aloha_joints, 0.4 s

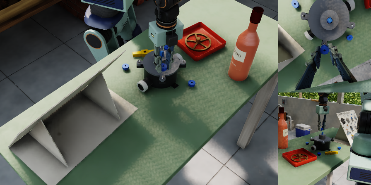R joints 86 43 52 92 -37 63 -160, 368 -408 146, 1 0 -100, 68 73 0, 25. Torso joints 432. Camera 590 -1219 992, -23 60 -77, 93 36 0
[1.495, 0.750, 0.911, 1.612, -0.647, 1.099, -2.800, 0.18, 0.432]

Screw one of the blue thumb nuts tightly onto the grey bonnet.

[1.483, 0.780, 0.883, 1.633, -0.673, 1.051, -2.783, 0.14, 0.432]
